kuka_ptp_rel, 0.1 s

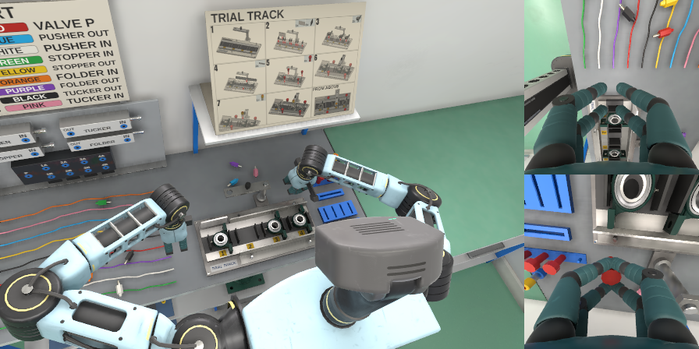R joints 52 43 -66 105 -127 91 139, 485 -186 91, 17 -8 -98, -9 99 -9, 0, tips 19 -5 129, 19 5 129, -19 5 130, -19 -5 130. L joints 99 66 -112 128 -95 77 60, 375 231 149, 0 0 -100, 100 -1 0, 11, tips 19 14 131, 19 -14 131, -19 -14 131, -19 14 131. Torso joints 790. Base. Camera -2 256 1107, 46 -29 -84, -30 -94 15

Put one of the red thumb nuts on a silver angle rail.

R: PTP_REL {A1 0.57, A2 -3.84, A3 -1.61, A4 0.01, A5 -1.90, A6 3.00, A7 3.00}
R: SET_thumb({thumb_x 0.0, thumb_y -3.4, thumb_z 2.5})
R: SET_index({index_x 0.0, index_y 4.4, index_z 5.5})
R: SET_middle({middle_x 0.0, middle_y 4.9, middle_z 5.5})
R: SET_ring({ring_x 0.0, ring_y -4.4, ring_z 5.5})
